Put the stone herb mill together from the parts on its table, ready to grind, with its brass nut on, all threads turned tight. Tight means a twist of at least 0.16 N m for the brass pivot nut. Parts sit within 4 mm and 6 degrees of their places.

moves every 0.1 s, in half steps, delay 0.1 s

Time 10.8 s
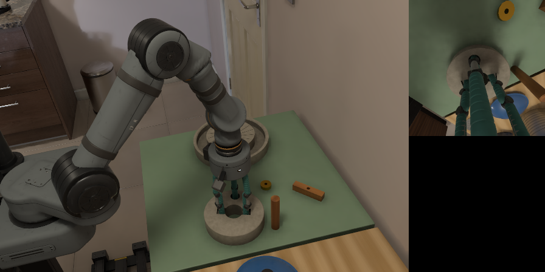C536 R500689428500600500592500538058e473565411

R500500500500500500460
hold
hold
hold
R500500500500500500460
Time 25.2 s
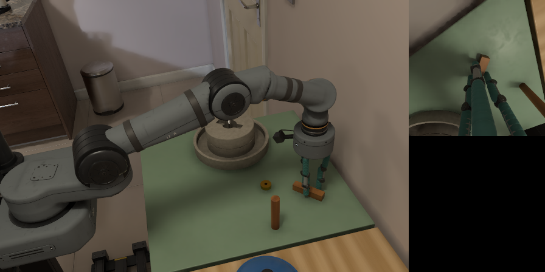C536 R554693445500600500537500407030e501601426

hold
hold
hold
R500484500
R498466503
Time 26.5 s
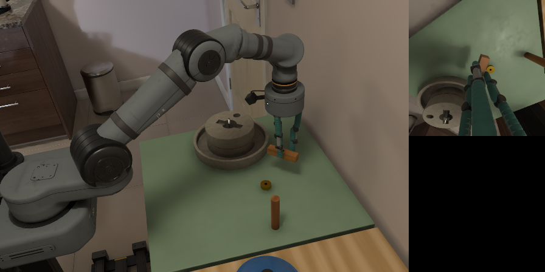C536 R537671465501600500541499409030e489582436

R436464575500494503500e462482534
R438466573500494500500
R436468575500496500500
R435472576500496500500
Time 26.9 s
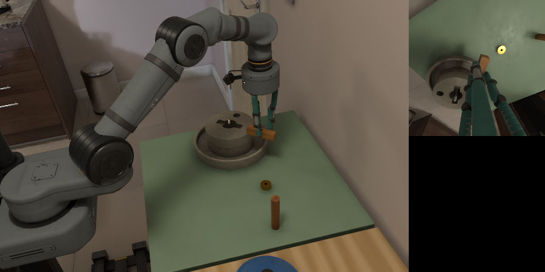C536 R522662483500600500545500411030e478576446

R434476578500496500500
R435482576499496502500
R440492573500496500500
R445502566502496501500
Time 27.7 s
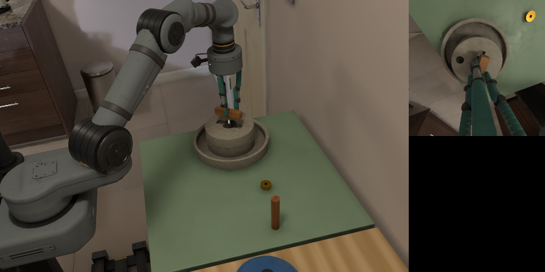C536 R502662507500600500549500413030e468576461

hold
R501506496
R502514497
R502520497
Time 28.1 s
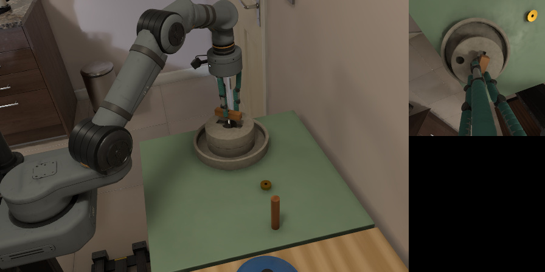C536 R502663507500600500549500413030e468576461

R501524498
R500524500
R500522500
R500514500
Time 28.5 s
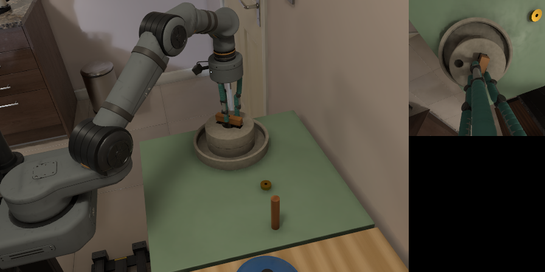C536 R503669506500600500549500413030e469579461

hold
hold
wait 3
R499504502500498500500
R499508502
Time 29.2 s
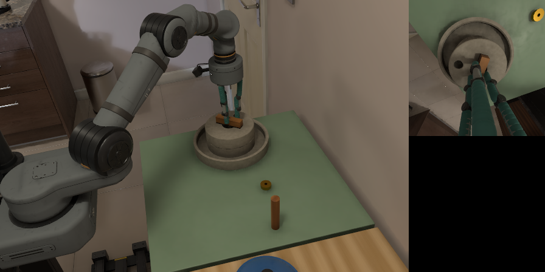C536 R503669507500600500549500413030e469579461

R499510502
R500510500
R500510500
R500510500
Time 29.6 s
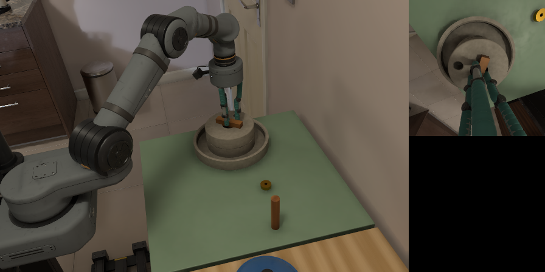C536 R503672507500600500550500413030e469580461

R500508500
hold
R500502500
hold
hold
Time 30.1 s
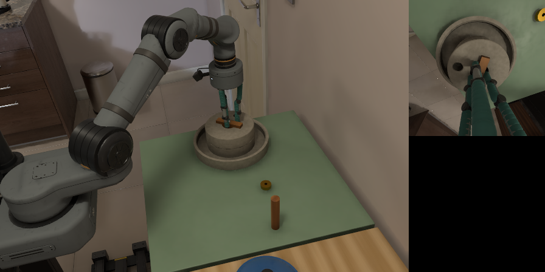C536 R503673507500600500550500413030e469580462

R500500500500500500515
R500500500500500500510
hold
hold
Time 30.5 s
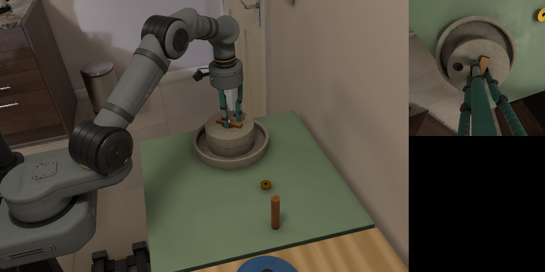C536 R503673507500600500550500413040e469580462

hold
hold
R500478500
R501456498500500497512
R505446494504496488500
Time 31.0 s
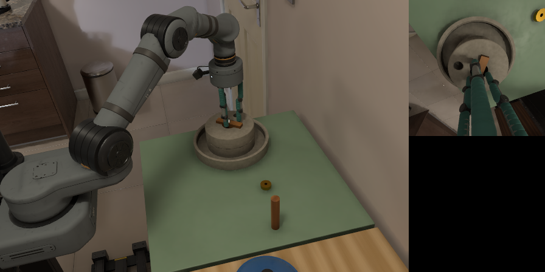C536 R503670507500600500550500413040e469580461

R508448486508492476500
R516456469508490469500
R521470458510488467500
R526486452507488468500
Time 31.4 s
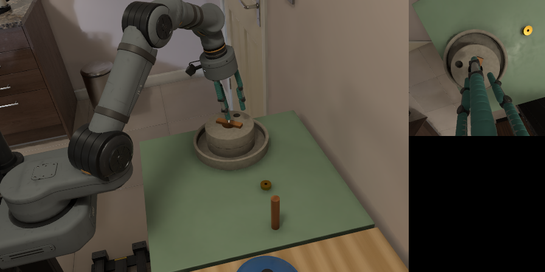C536 R505660502519598506555495416052e463569453

R527498448502490467500e474478441
R526506449500490467500
R525510446500490467500
R527518440497490468500
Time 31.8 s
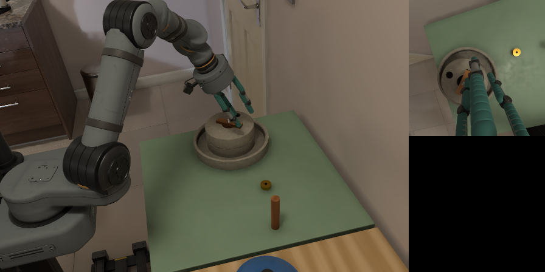C536 R511660491542590511559482421052e457563440

R529524434493488472500
R531534428487488488500
R532540421480488503500
R527542430480488517500
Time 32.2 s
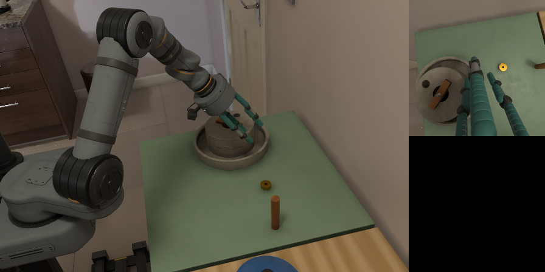C536 R518667474553584508563467430052e457564431

R519538444484490528500
R515534454488492533500
R514534455488490533500
R514536458490488533500
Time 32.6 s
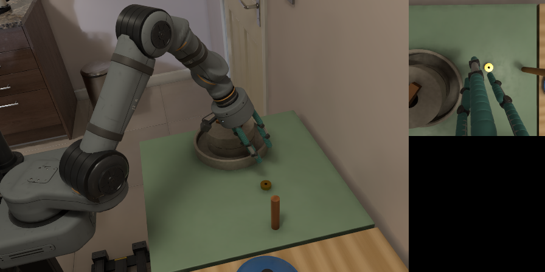C536 R521674464535594503573474437052e465564431

R513538460492488534500
R510542463495488534500
R508544469498488533500
R506544479499490524500
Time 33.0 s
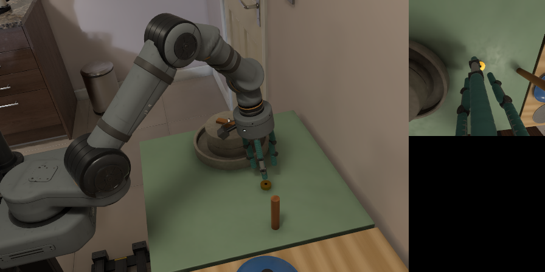C536 R524683456510599500583491444052e478570430

R501540488501494516500
R498524496
hold
R500498500500500500500
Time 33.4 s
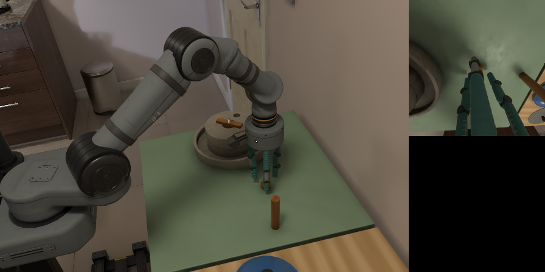C536 R524689453500600500585500447052e485578429

hold
hold
R503506500
R501512498
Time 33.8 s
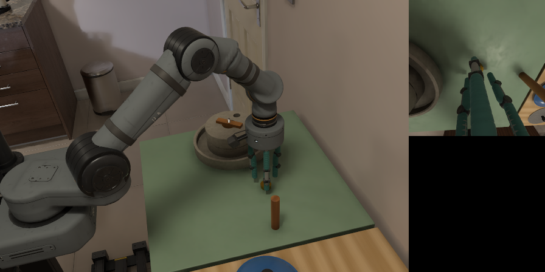C536 R524689453500600500585500447052e486578429

R502514497
R501514498
R501512498
R500512500500500500490
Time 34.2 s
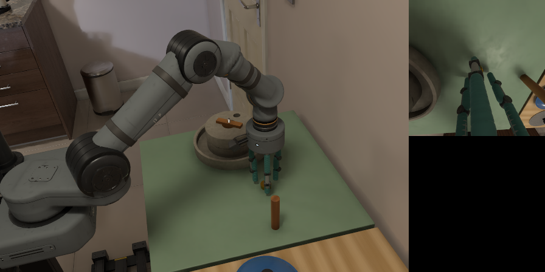C536 R524692453500600500585500447052e487579430

R500514500
R500514500
hold
hold
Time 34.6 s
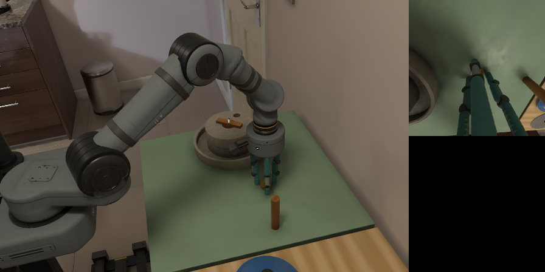C536 R524695453499600500585500447042e487581430

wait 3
R500500500500500500460
R500500500500500500460
R500500500500500500460
R500500500500500500462
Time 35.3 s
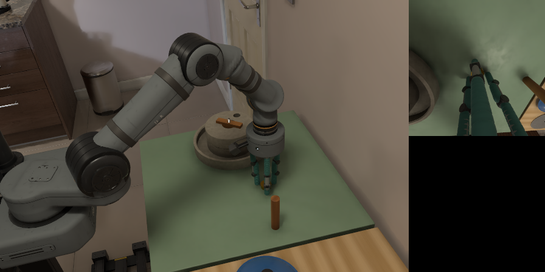C536 R524695453500600500585500447038e488581430

hold
hold
hold
hold
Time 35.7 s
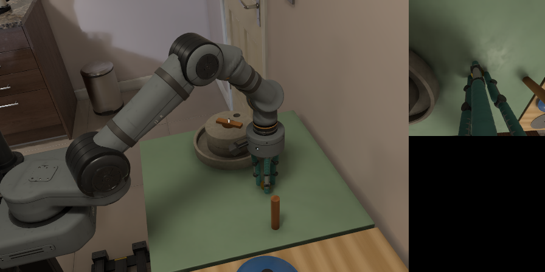C536 R524695453500600500585500447030e488581430

hold
hold
R500484500
R500464503500498500500
R494444515500490500500
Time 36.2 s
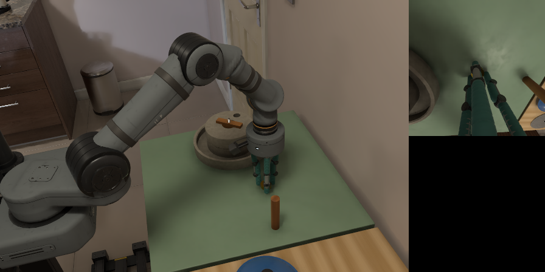C536 R524694453500600500585500447030e487580430

R486434532500482500500
R475432554500478500500
R468436569498474499500
R464442581497474500500
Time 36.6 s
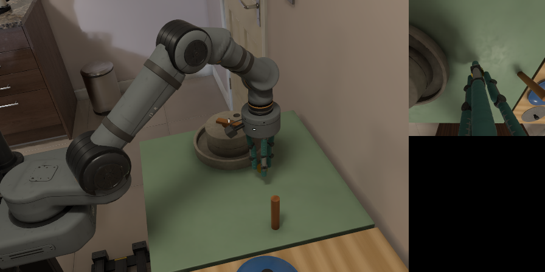C536 R522681459500600501590500457030e481573432

R464448585499474502500
R462456587502474501500
R462460587500474500500
R461464588500474500500
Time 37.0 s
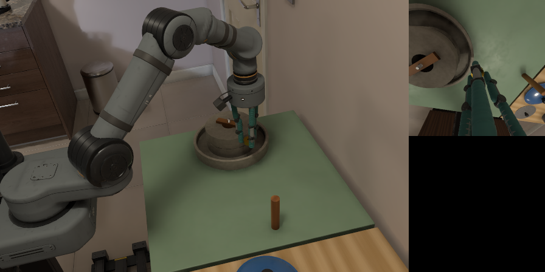C536 R514669477500600500597500476030e474570442

R460470590500474500500
R462482587500476500500
R467492578500478500500
R475508556500484500500
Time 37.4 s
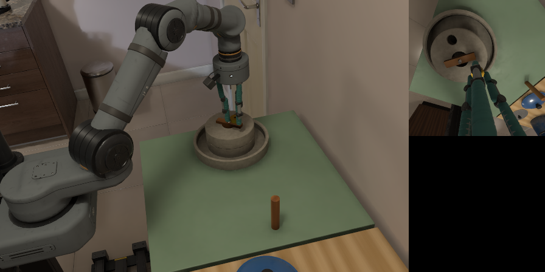C536 R505662499500600499600500497030e468573457

R485518534501488498500
R494514515503494500500
R498506503502498501500
hold
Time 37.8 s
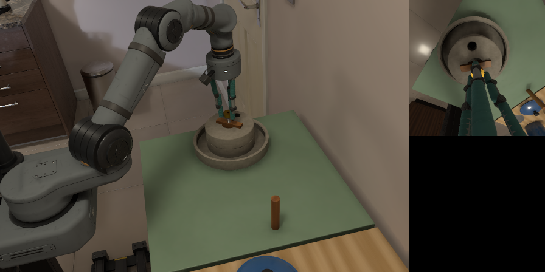C536 R502665505500600500600500505030e467575461

hold
hold
R500504500
R502508501
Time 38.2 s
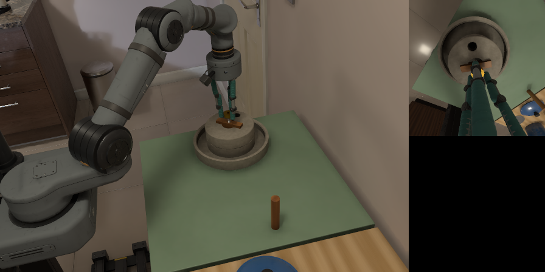C536 R502665505500600500600500505030e467575460

R502510501
R500510500
R498510499
R500500500
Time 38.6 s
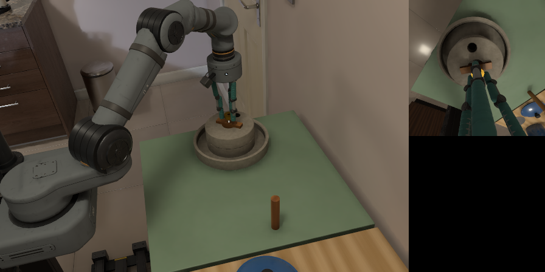C536 R502667506500600500600500505030e468576461

hold
R502498501
hold
hold
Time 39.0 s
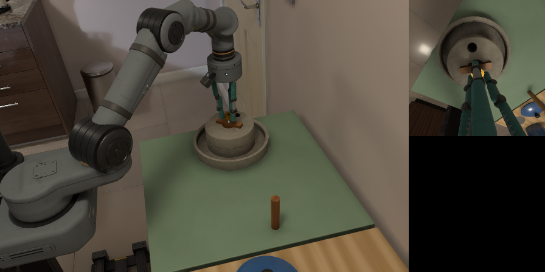C536 R502667505500600500600500505030e468576461

hold
hold
R498496499
hold
R500502500
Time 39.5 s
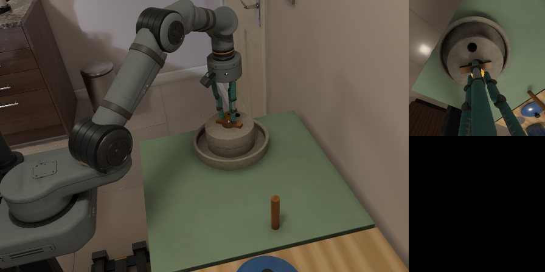C536 R502666505500600500600500505030e468575461

R499508502
R499510502
R500510500
R500510500
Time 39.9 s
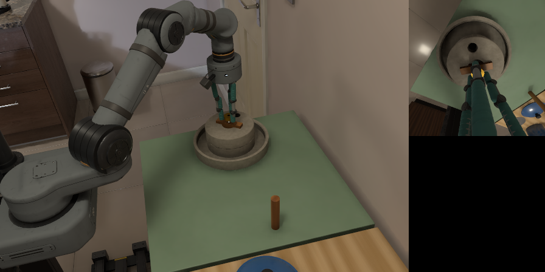C536 R502668505500600500600500505030e468576461

R500508500
R500500500
hold
hold
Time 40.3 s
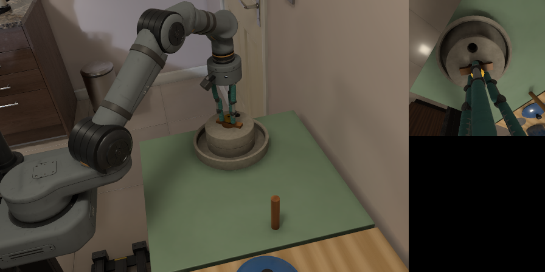C536 R502669505500600500600500505030e468576461

hold
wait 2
R500500500500548500504
R500500500500596500500
R500500500500614500500
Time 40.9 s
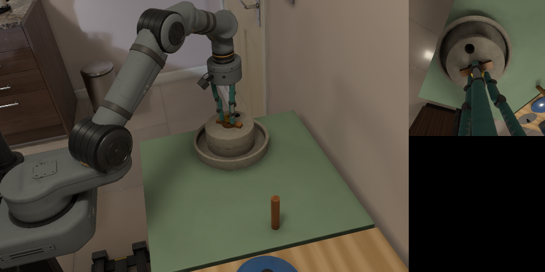C536 R502669505500600500598500480030e468576461

R500500500500614500500
R500500500500616500500
R500500500498616499500
R500500500498616499500
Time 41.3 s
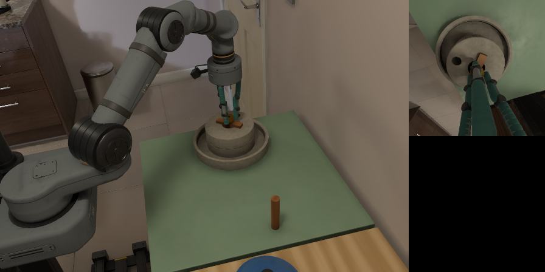C536 R502669505500600500550500413030e468575461

R500500500498616499500
R500500500500614497500
R500500500500616497500
R500500500498616499500
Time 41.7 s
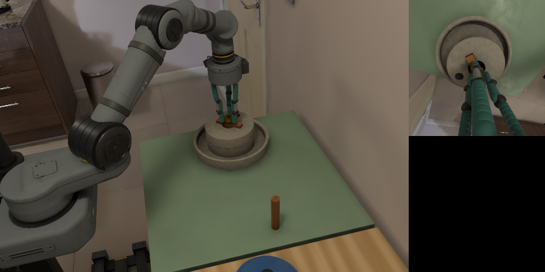C536 R502669505500600500466500406030e467574462

R500500500498616499500
R500500500498616499500
R500500500498616499500
R500500500500616497500
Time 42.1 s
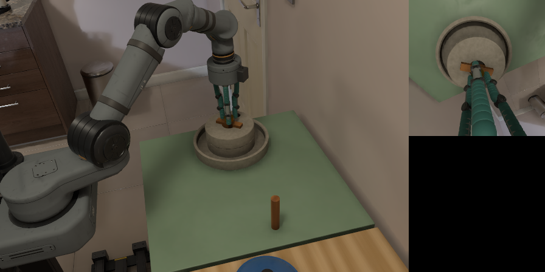C536 R502669505500600500406500465030e467574463

R500500500498616499500e500502500
R500500500498616499500
R500500500500600500514
R500500500500520500508
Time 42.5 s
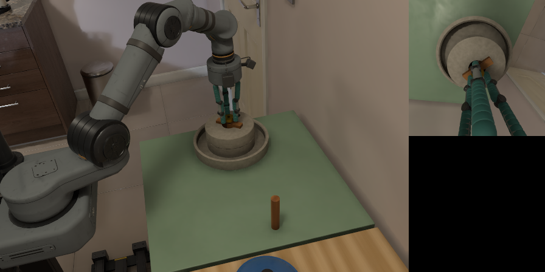C536 R502669505500600500412500548030e466573464

R500500500500430500500
R500500500500388500500
R500500500500380500500
R499500502502380501500
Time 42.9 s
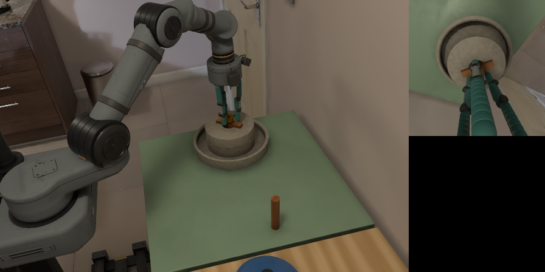C536 R502669505500600500400500502038e467573463

R500500500502380501500
R501500498500380500500
R500500500500380500500
R500500500499380502500
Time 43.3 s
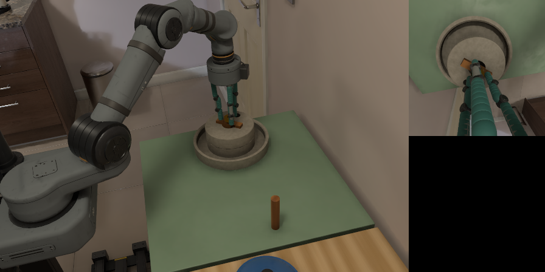C536 R502669505500600500436500423038e467574462

R500500500499382502500
R500500500502380501500
R500500500502382501500
R501500498500382500500
